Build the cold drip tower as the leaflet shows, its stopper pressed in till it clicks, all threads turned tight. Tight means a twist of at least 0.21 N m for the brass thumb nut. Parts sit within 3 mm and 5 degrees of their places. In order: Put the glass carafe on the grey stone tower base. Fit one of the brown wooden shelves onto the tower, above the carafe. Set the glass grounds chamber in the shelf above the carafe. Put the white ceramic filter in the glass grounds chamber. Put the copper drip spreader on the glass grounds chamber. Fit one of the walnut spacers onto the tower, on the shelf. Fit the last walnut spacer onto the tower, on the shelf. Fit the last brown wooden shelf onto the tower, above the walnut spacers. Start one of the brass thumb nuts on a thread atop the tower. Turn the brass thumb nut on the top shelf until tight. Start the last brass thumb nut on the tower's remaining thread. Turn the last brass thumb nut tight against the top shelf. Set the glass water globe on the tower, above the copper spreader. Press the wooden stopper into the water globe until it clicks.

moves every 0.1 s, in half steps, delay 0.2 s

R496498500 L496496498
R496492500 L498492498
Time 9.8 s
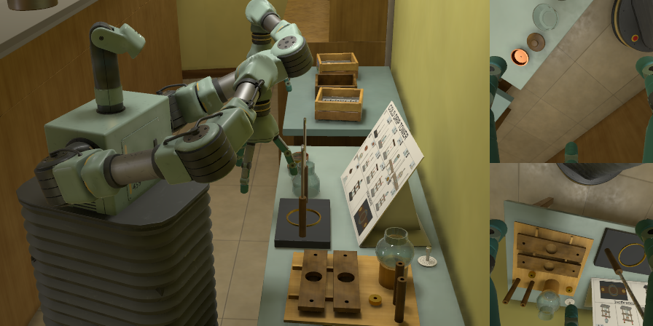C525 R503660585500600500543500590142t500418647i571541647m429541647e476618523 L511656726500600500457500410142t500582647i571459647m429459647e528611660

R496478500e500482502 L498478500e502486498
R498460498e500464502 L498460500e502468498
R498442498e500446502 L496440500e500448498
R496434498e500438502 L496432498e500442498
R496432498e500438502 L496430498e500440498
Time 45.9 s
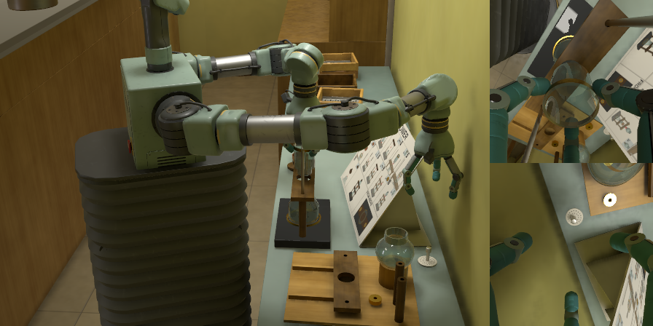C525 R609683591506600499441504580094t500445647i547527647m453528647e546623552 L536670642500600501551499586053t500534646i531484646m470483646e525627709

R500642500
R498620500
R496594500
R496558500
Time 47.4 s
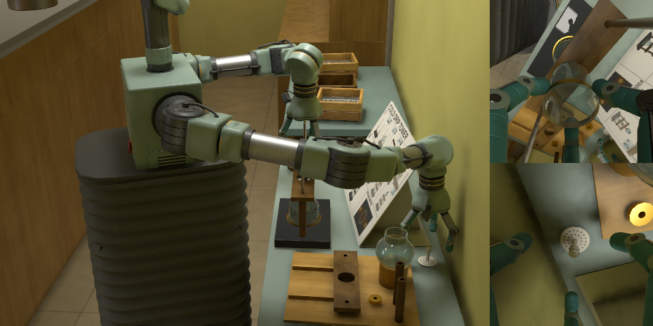C525 R609713591506600500441504580094t500445647i547527647m453528647e546641554 L536670643500600501551499586053t500534646i531484646m470483646e525628709

hold
Rt500505500i495497500m505497500 L496506500
Rt500511500i490494500m510494500 L494512500
Rt500511500i490494500m510494500 L494520502
Rt500511500i490494500m510494500 L496520502
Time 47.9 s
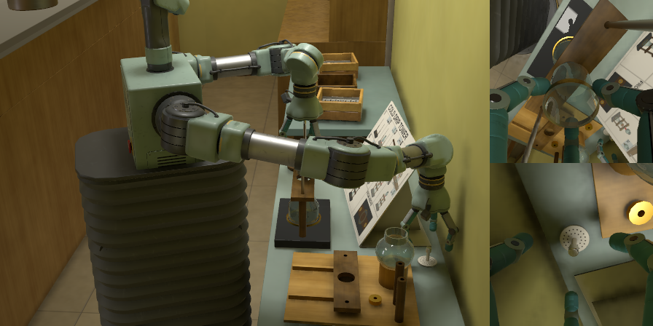C525 R609713591506600500441504580089t500447647i545526647m454526647e547641554 L535671643500600501551499586053t500534646i531484646m470483646e525628710

Rt500512500i489494500m510494500 L496524502
Rt500512500i489494500m510494500 L496526502
Rt500512500i489494500m511494500 L496528502
Rt500513500i489494500m511494500 L498526502
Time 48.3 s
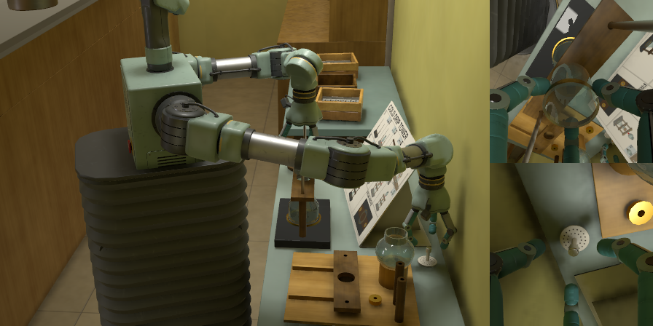C525 R609713591506600500441504580060t500462647i533519647m466519647e547641554 L535674643500600501551499586053t500534646i531484646m470483646e525630710

Rt500513500i489494500m511494500 L498520502
Rt500503499i496498499m503498499
Rt500507497i491494496m509495496
Rt500502499i498499499m502499499
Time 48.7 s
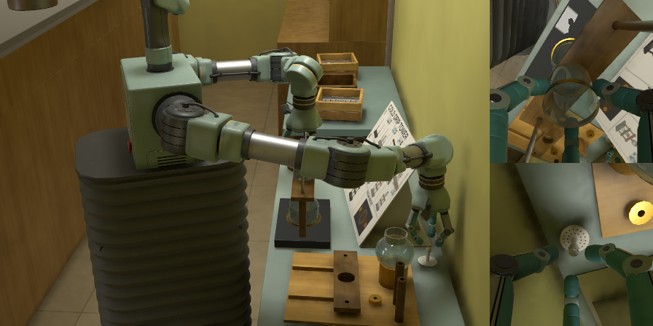C525 R609713591506600500441504580031t500477647i521512647m479513647e547641554 L535679643500600501551499586053t500534646i531484646m470483646e525634710

Rt500507499i493496498m507496498
Rt500509497i490494496m510494496
Rt500511495i486492493m514492493
R496500502t500498501i502501501m498501501 Lt501491497i487507496m511507496
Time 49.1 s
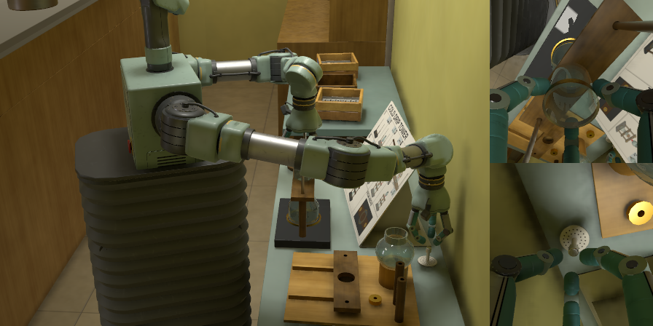C525 R609713591506600500441504580020t500482645i515509645m484510645e547641554 L535679643500600501551499586053t500534646i531484646m470483646e525634710

R496510502t500492504i509505505m492504505 Lt500497499i495502499m504502499
R496524504 Lt500501500i501500500m499500500
R498534502500500502500t500496502m495503503 Lt500502500i502499500m498499500
R498538502 Lt500503500i503498500m497498500
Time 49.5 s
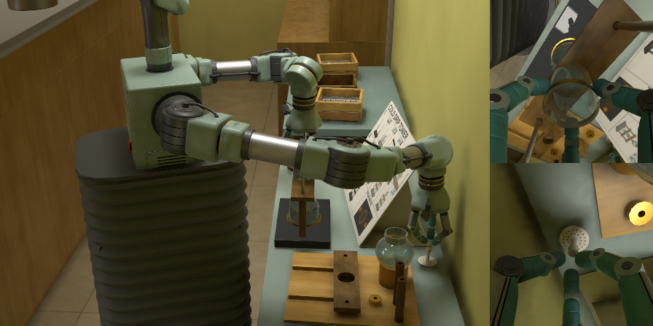C525 R609714591506600500441504580018t500482646i514508645m485508645e547641554 L535679643500600501551499586054t500535646i531483646m469483646e525634710

Lt500504500i503498500m497498500
R496514502 Lt500506500i504497500m495497500
hold
Li503498500
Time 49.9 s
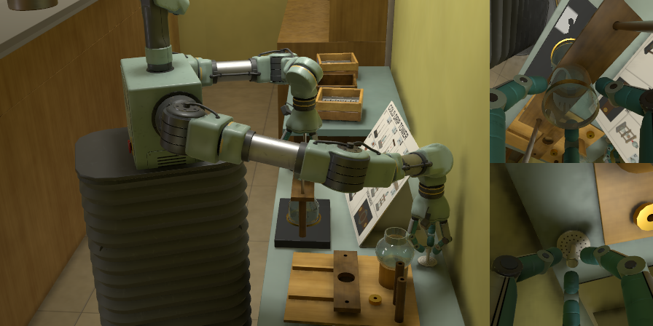C525 R609720591505600500441503580024t500480647i517510647m483510646e547645556 L535679643500600501551499586063t500539646i535481646m465481646e525634710

hold
Lt500501501
Rt500504500i496498500m503498500
Rt500505500i495497500m504498500
Rt500505500 Li500499500
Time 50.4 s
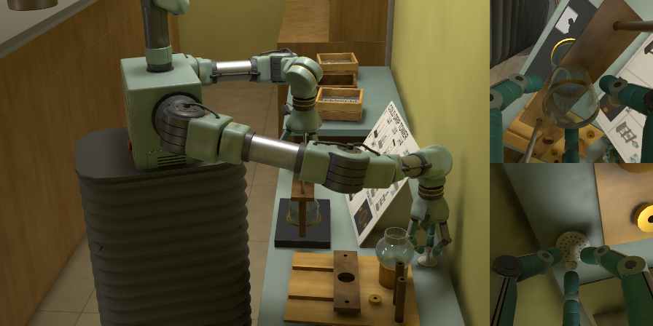C525 R609720591505600500441503580024t500480647i517510647m483510646e547645556 L535679643500600501551499586069t500543646i537479646m463479646e525634710

Rt500505500i495497500m504498500
Rt500505500i495497500m504497500
Rt500505500i495497500m504497500
Rt500500499i499500499m505497500
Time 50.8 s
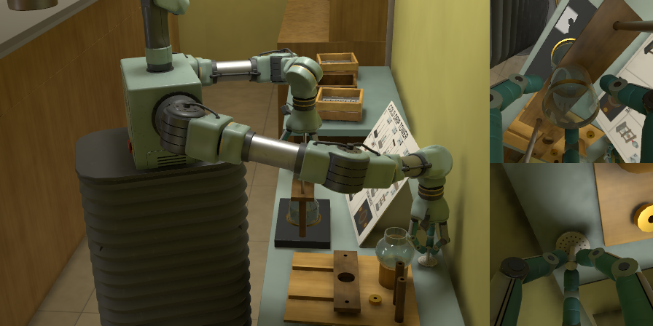C525 R609720591505600500441503580013t500486647i512507647m487508647e547645556 L535679643500600501551499586070t500543647i537479646m463479646e525634710

Rt500504498i495497497m504498498
Rt500507496i491494494m508496495
Rt500506497i492495496m505497496
R498492502 L496494500
R498478502t500505498 L496480500
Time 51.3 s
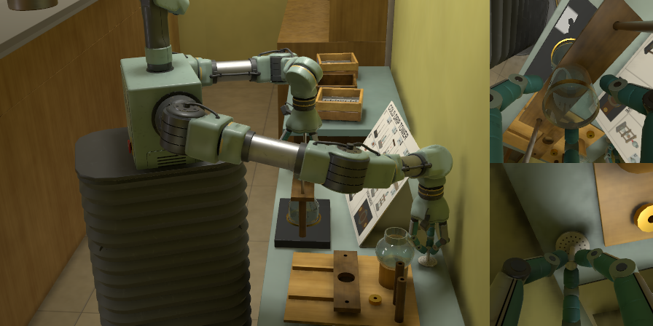C525 R609720591505600500441503580009t500487647i511506647m489506647e547645556 L535679643500600501551499586070t500543647i537479646m463479646e525634710

R498456502 L496462500
R496426500 L498448502
R496398502500498498500 L496436502
R494374502 L492416508
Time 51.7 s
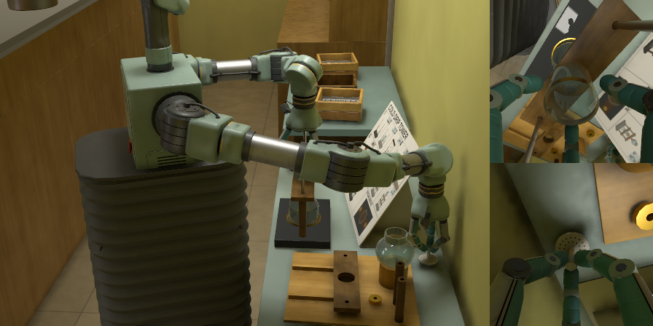C525 R609718591505600500441503580009t500487647i511506647m488506646e547644556 L535677643500600501551499586070t500543647i537479646m463479646e525633710

R492360504500498500500 L484400514
R488350506500496500500 L468398532
R484346510 L447410549
R480346512500496500500 L425444573500498500500e477480568
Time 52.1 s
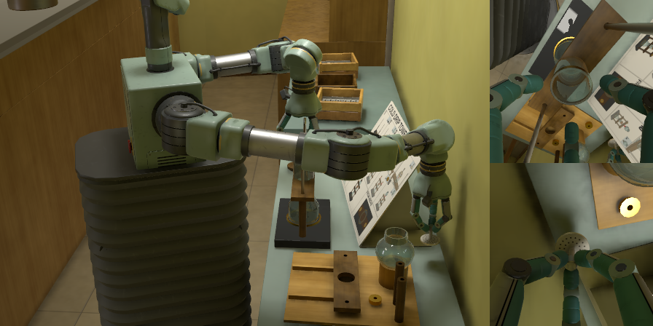C525 R609701592506600500440504580009t500487647i511506647m488506646e547634552 L534666643500600501551499586070t500543647i537479646m463479646e525624710

R476348518 L409482591e473512582
R466352523500496502500 L410518605e467542600
R456358531m507497496 L422544615
R439380541500496500500t500506497i492495495m507496496 L444560623500498502500
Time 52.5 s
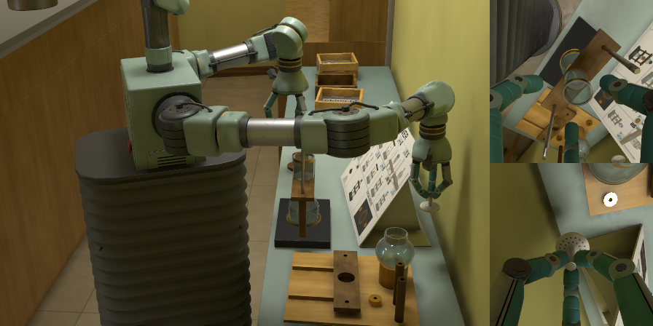C525 R607678593506600500439504579009t500487647i511506647m488506646e546620551 L525655652501600500551499586070t500543647i537479646m463479646e522618718

R423406551t500507497i491494495m508496496 L466570630
R405442563500496500500t500506497i492495496m506496497 L486574632
R391470572t500505498i494496497m505497498 L502576632500498500500
R383490580500496502500 L514576630
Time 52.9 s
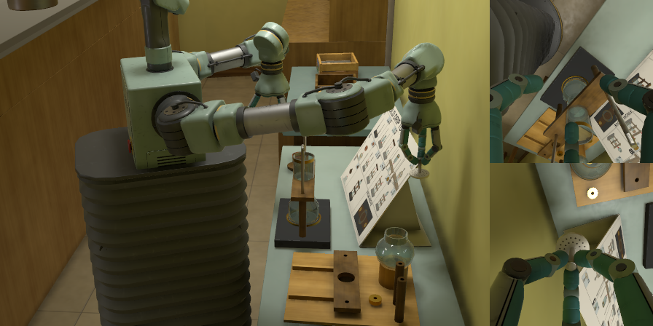C525 R599659599506600500437504578009t500488647i511506647m489506646e544609551 L515663671500600500550500586070t500543647i537479646m463479646e514627736

R377500582m506497497 L524576630
R375502584500496502500i493495496 L532576628
R373504584t500506497i492495496m508496496 L538576629502498500500
R373504584500496500500t500507497i491494495 L542574627
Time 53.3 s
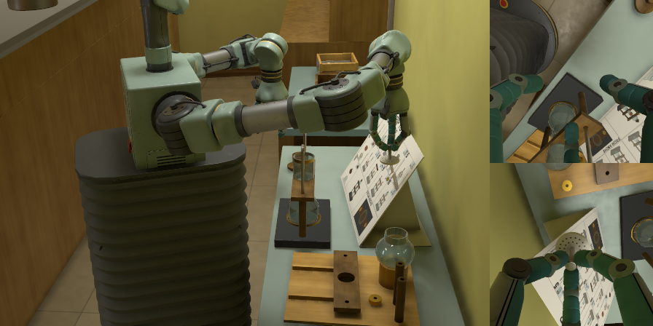C525 R582656610506600500436504576009t500488647i511506647m488507647e543607550 L517675691500600499550501587070t500543647i537479646m463479646e497634756

R373504584 L546574625
R373504584500496500500 L550574623
R373506584m508495496 L552576623
R377508582500496502500t500504498i494496497m505497497 L552576623500498498500
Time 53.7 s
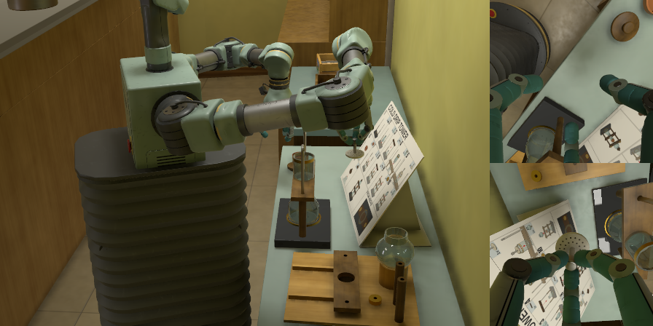C525 R563657624506600500434504575009t500488647i511506647m489507646e545608555 L524687710499600500549501587070t500543647i537479646m463479646e482638766

R383514576e523526590 L550576623
R405520563502496502500e519532576 L550576621
R429524545 L550578619502498498500
R458520525 L548578615
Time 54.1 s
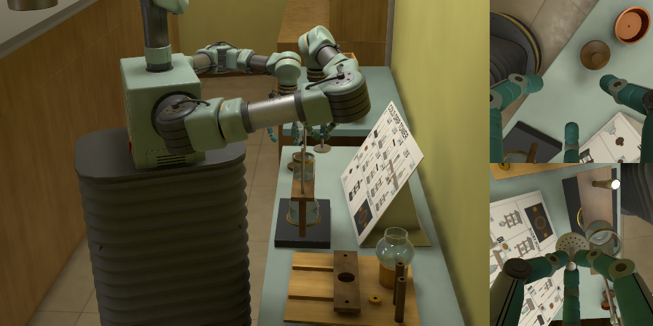C525 R544658637506600500433504574009t500487647i511506647m489507646e548609568 L532700730499600499548501588070t500543647i537479646m463479646e474642770

L546576607
L537568587
L527556564
R496498498 L515536538
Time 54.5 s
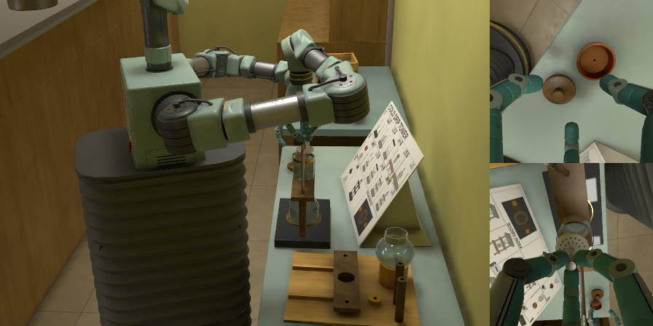C525 R535662643506600500432504573009t500487647i511506647m489507646e550613575 L540712748500600499548501588070t500543647i537479646m463479646e473646770

hold
L502504506
L498500500500498500500
L498498498
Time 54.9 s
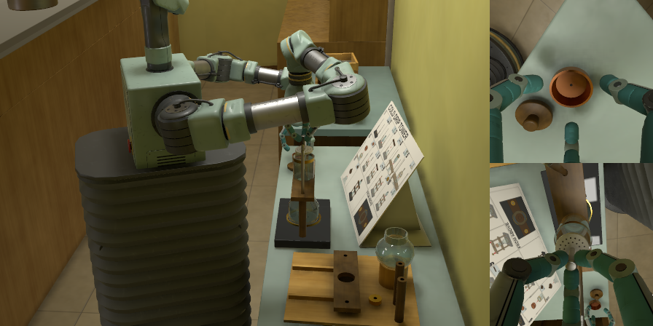C525 R535662643506600501432503573009t500487647i511506647m489507646e550613576 L544720757500600500548500588070t500543647i537479646m463479646e475649768

hold
hold
hold
R500498496 L500496496
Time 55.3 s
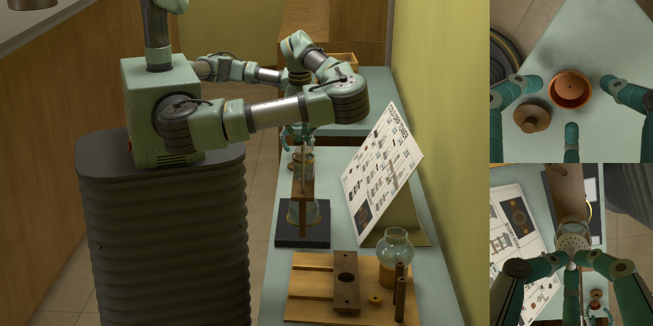C525 R535662643506600501432503573009t500487647i511506647m489507646e550613576 L544720757500600499547501588070t500543647i537479646m463479646e475650768

R500500494 L500494494
hold
hold
R498498496 L498496496
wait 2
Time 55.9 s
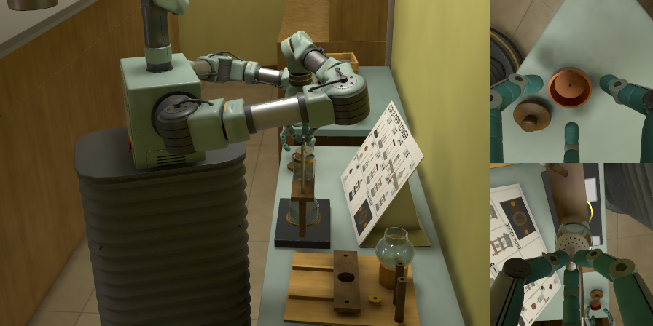C525 R535662643506600501432503573009t500487647i511506647m489507646e550613575 L544720756500600499547501588070t500543647i537479646m463479646e475649768

R496504498
R496512498
R496520498
R496524496
R498528496
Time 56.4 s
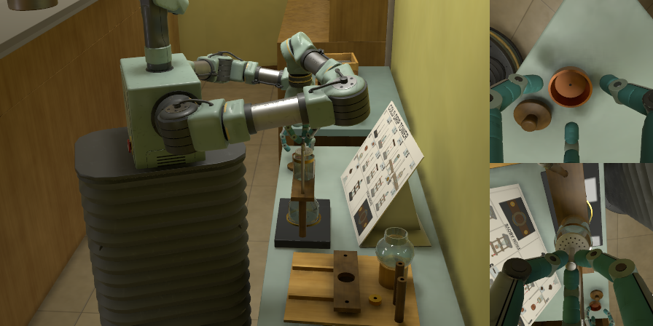C525 R535663643506600501432503573009t500487647i511506647m489507646e550614575 L544720756500600499547501588070t500543647i537479646m463479646e475650768

R498532496
R498538498
R498540498
R498540498
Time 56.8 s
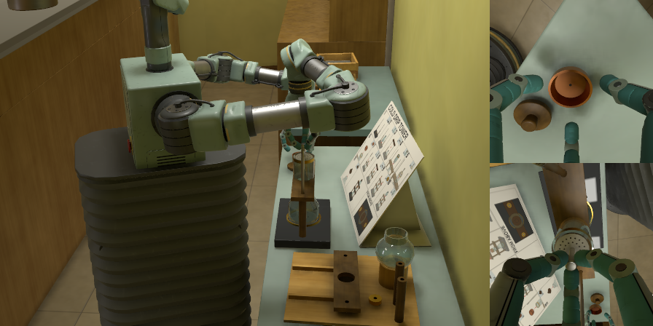C525 R535669642506600501432503573009t500487647i511506647m489507646e551618575 L544720756500600499547501588070t500543647i537479646m463479646e475650768

R498534498
hold
R498510498
hold
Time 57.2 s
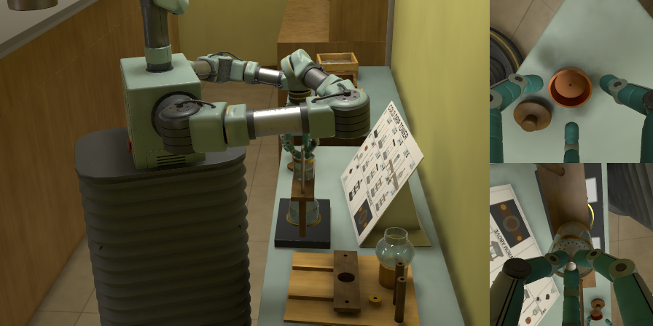C525 R535674642506600501432503573009t500487647i511506647m489507646e551622575 L544720756500600499547501588070t500543647i537479646m463479646e475650768

R498500498
hold
hold
Rt500503499i497498498m502498499 L498512498502500500500t500497499i497502500m503501500
Rt500501500i499500500m501500500 L498526498t500493499i493504499m508504499
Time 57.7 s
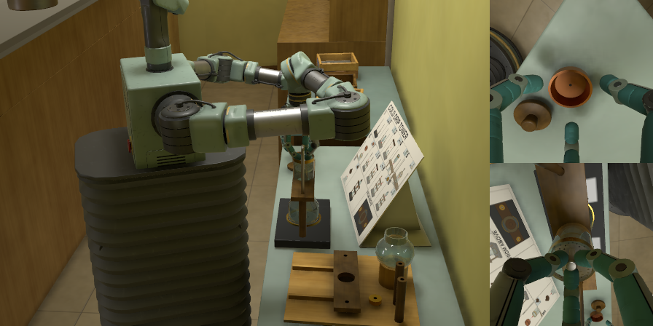C525 R535675643506600501432503573009t500487647i511506647m489507646e551623575 L544720756500600499547501588070t500543647i537479646m463479646e475650768

Rt500498500i501501500m499501500 L498540498t500498500i498501500m503501500
Rt500497500i503501500m498502500 L500540498t500501501i501499501m499499501
L500530498m496498501
Ri502501500 Lt500502500
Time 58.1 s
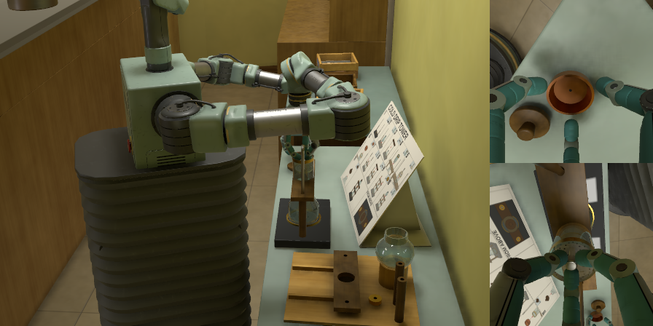C525 R535675643506600501432503573012t500486647i512507647m487507647e551623575 L544724756500600500547500588061t500539646i533481646m467481646e475651768

Rm500499500
Rm500499500
hold
Ri502501500
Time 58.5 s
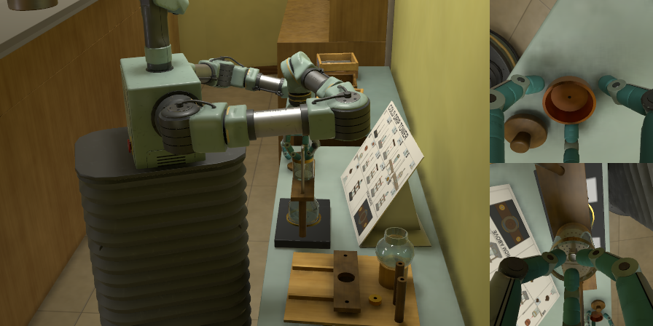C525 R535675643506600501432503573014t500485647i513507647m487508646e551623575 L544727756500600500547500588067t500542647i536479647m464479647e476653767

Lt500496500i496503500m504502500
Lt500495500i495503500
Rt500499500i502501501 Lt500495500m505502500
Lt500495500i495503500m505503500
Lt500495500i495503500m505503500
Lt500495500i495503500m505503500
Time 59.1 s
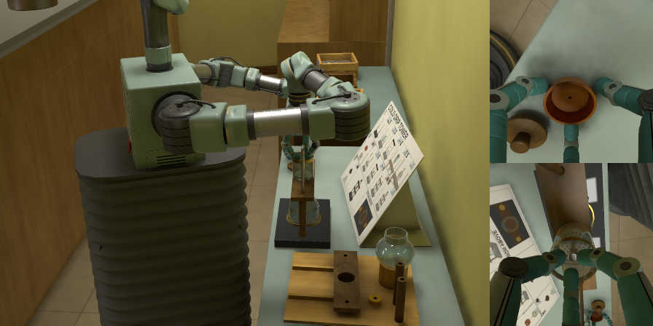C525 R535675643506600501432503573015t500485647i514508647m487507646e551623575 L544727756500600500547500588058t500537647i532482647m468481647e475653767

Lt500498500i496502499m504502499
Lt500494498i491505497m509505497
Rt500498500 Lt500489496i485508494m514508494
Lt500488496i485508494m515508494
R498496496 L498494498
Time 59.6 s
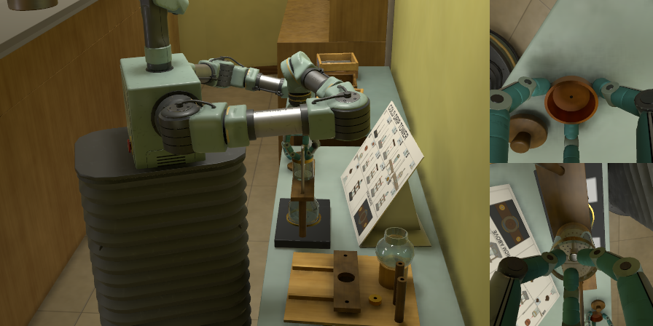C525 R535675643506600501432503573015t500484646i514508647m487507646e551623575 L544727756500600500547500588052t500534647i529483647m470483647e476653767

R498482496 L498478496m514508495
R498462496 L496458494
R500434496500496500500t500500501 L490430482
R500412492500490500500t500501500 L483410464
R504390478498482500500i499500499m500501500 L471398438500502500500
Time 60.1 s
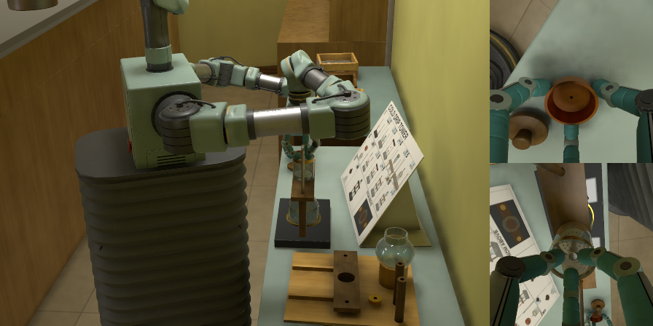C525 R535674642505600501432503573017t500483646i515508647m487507646e551621575 L544725756500600500547500588052t500534646i529483647m470483646e475652767

R511378460498474500500 L463394417
R523392432498470500500 L456400399
R533422408500468500500 L450406389
R542466385500468502500 L446414383
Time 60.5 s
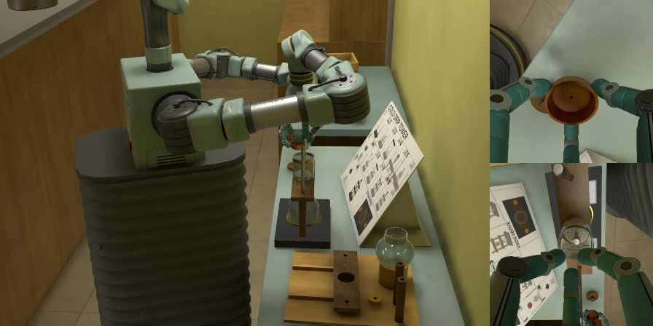C525 R536656639506600500425504566016t500484647i514508647m487508646e548607570 L540709747500600500547500588052t500534646i529483647m470483646e473644770

R546504371498468502500 L446418381500502500500
R548532365498468502500 L444422377
R548548365498468500500 L444426375
R548556365498468500500 L442430373
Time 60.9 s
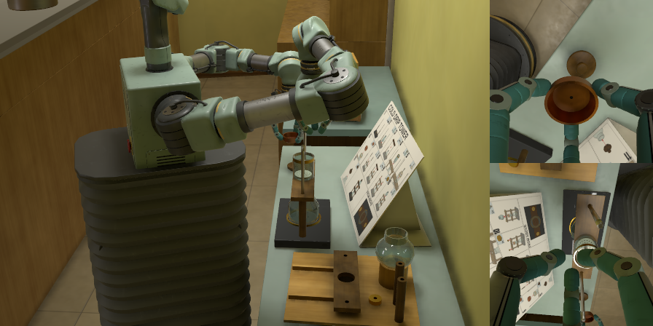C525 R542650625505600501416503554016t500484647i514508646m487508646e544604555 L533698732501600501548499588052t500534646i529483647m470483646e474641770

R548560365498468500500 L444432373
R548560365498466500500 L446432373500502502500
R550560365498466502500 L448432373
R550560365498466502500 L452434371
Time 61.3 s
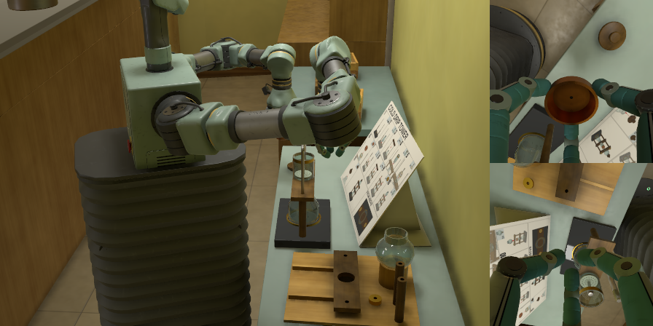C525 R550659604504600501408503539016t500484647i514508646m487508646e536610535 L525687712501600501548499588052t500534646i529483647m470483646e482638767

R550560365498468502500 L458434369498502500500
R548560365498468500500 L464434367
R548560367498468500500 L474432368
R548558367498466500500 L486432366500502500500
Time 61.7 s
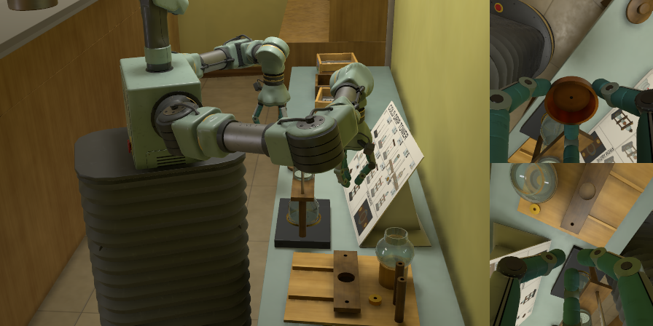C525 R558668583502600501402502522016t500484647i514508646m487508646e526616520 L518677692500600501549499587052t500534646i529483647m470483646e497634756

R548558367498466500500 L502434366
R548560367498468500500 L524438370500502502500e578458369
R548560369498468500500 L548444377e562456375
R546562373498468502500 L570456385e548460389
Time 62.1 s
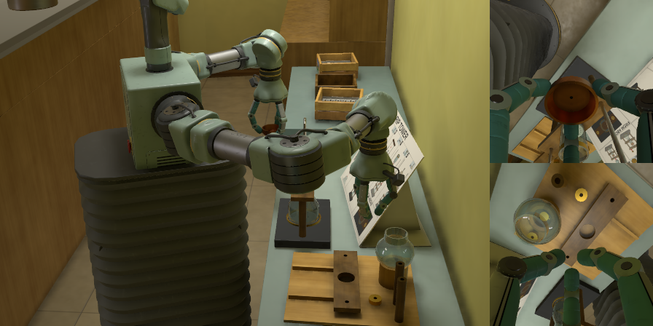C525 R566678563502600501400502505016t500484647i514508646m487508646e517621511 L515667671501600501550499587052t500534646i529483647m470483646e513629737

R542562381498468502500 L586472393498502500500e538468397
R533558402498472500500 L583504409
R525552428498476500500 L573532429
R513534458 L549554453
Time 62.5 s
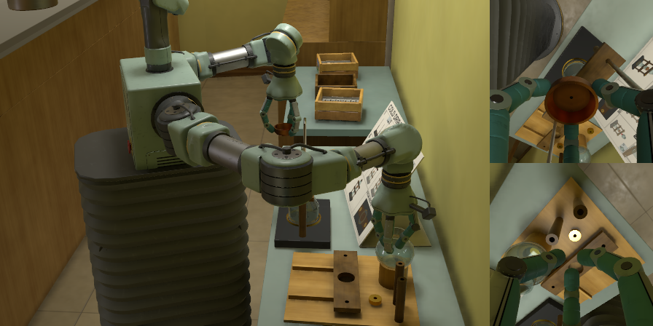C525 R574688542500600501401500488016t500484647i514508646m487508646e512625507 L525660652499600501550500586052t500534646i529483647m470483646e522622719

L528558474
R500504494 L512544488
hold
hold
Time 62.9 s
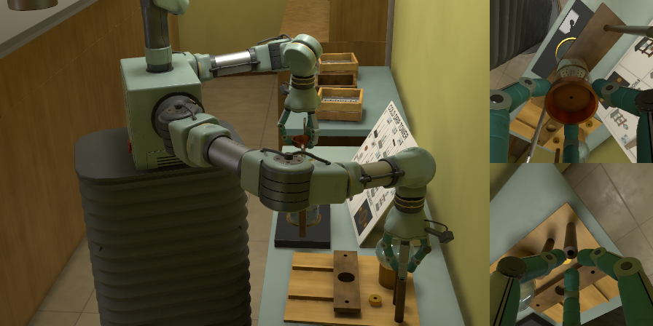C525 R577695533500600501403500478016t500484647i514508646m487508646e512627507 L535666643499600500551500586052t500534646i529483646m470483646e525625710

hold
hold
hold
hold
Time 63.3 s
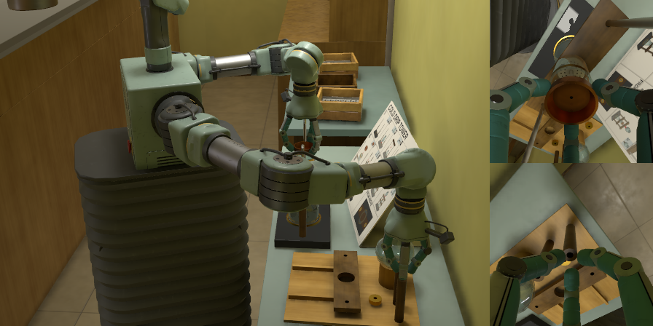C525 R577695533500600500403500477016t500484647i514508646m487508646e512627507 L535669642500600500551500586052t500534646i529483646m470483646e525627709

hold
R496496504 L496498504
R496494508 L496498508
hold
L496498506
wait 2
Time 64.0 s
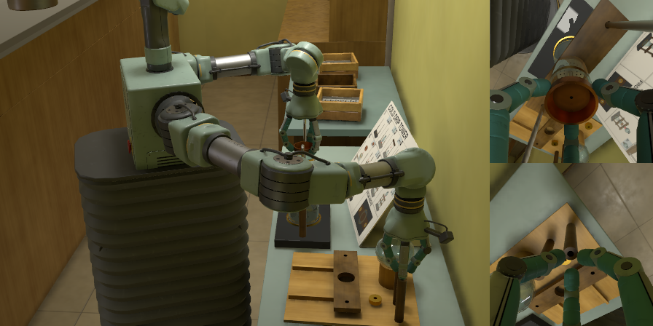C525 R577695534500600500403500478016t500484647i514508646m487508646e512627507 L535669643500600500551500586052t500534646i529483646m470483646e525627710

Rt500499500i501500500m498500500
Rt500493500i507504500m493504500 L496504502
L494512500
L494518500
L496520500
Rm499500500 L498520502
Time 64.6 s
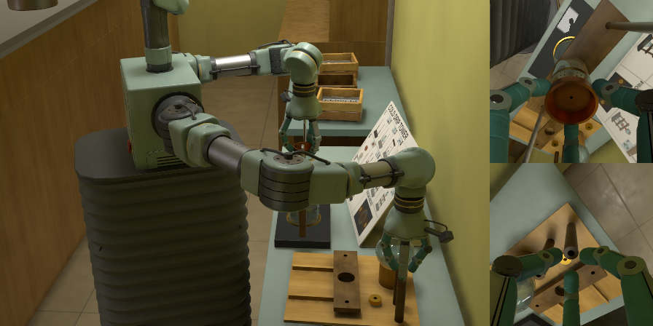C525 R577695534500600500403500478026t500479647i518510646m482510646e512627507 L535670643500600500551500586052t500534646i529483646m470483646e525628710

L498518502
L498512502
hold
hold
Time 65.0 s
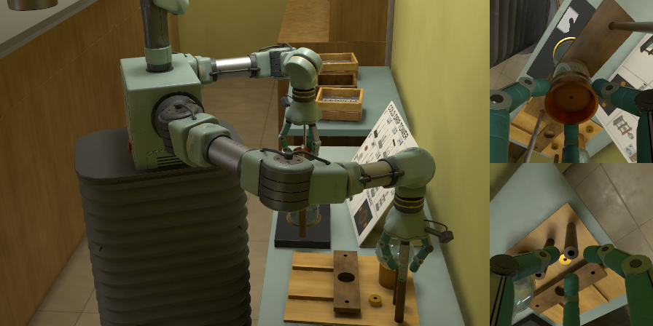C525 R577695534500600500403500478031t500477647i521512646m480512646e512627507 L535674643500600500551500586052t500534646i529483646m470483646e525631710

hold
R498510502 Lt500494498i493504498m507504498
R498524500 Lt500501500i500500501m501500500
R498536502 Lt500502500i501499500m499499500
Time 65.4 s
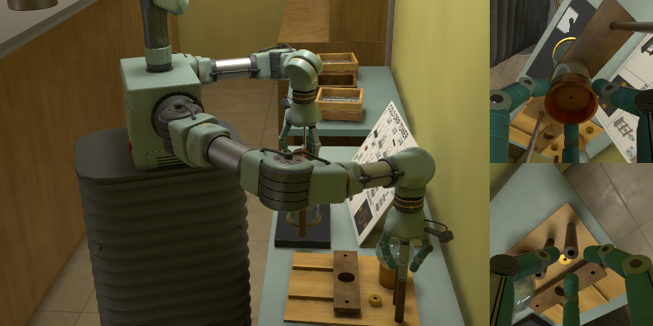C525 R577695534500600500403500478031t500477647i521512646m480512646e512627507 L535674643500600500551500586052t500534646i529483646m470483646e525631710

R498540500 Lt500503500i502499500m498499500
R498540502 Lt500503500i503498499m497498500
R498538502 Lt500506500i506496500m495497500
R496526502 L496498502i505497500m496498500
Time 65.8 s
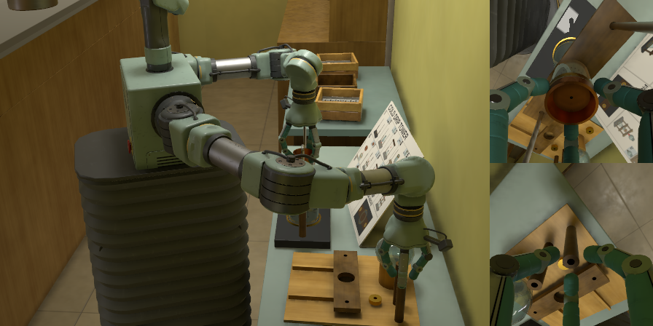C525 R577702533500600500403500478031t500477647i521512646m480512646e513629507 L535675643500600500551500586058t500537646i531482647m468481646e525631710

hold
hold
R498498502
hold
